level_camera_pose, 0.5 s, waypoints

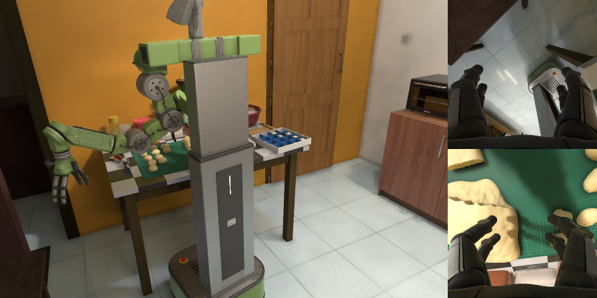R -286 666 1805, 1 100 0, -96 1 -27, 84, tips 19 -50 147, 18 50 147, -18 50 147, -18 -50 147. L -644 617 1091, 0 100 0, 21 0 98, 126, tips 18 74 147, 18 -74 147, -18 -74 147, -18 74 147. Base. Camera 754, -2 39 92, 100 4 0
R429667701501600500404501473084t500500500i500500500m500500500r500500500 L339654523500600500521500598126t500500500i500500500m500500500r500500500 B500500500

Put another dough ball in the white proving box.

R403673696500600500403500477084m500501500
